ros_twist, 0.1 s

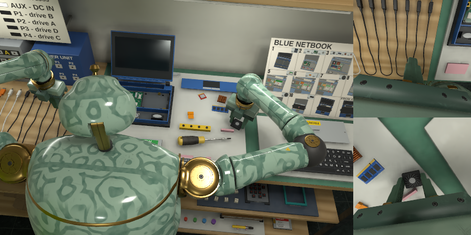R 465 -396 871, 1 0 -100, -48 -88 0, 39. L 405 268 968, 6 -1 -100, -17 -99 0, 0. Base. Camera -261 -186 1842, 60 2 -80, 8 -100 3

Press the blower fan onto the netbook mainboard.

right_twist: {linear: {x: 0.003, y: 0.018, z: 0.131}, angular: {x: 0.00, y: 0.00, z: 0.00}}
right_gripper: {position: 0.029}
left_twist: {linear: {x: 0.000, y: 0.000, z: 0.000}, angular: {x: 0.00, y: 0.00, z: 0.00}}
left_gripper: {position: 0.000}
cmd_vel: {linear: {x: 0.000, y: 0.000}, angular: {z: 0.00}}
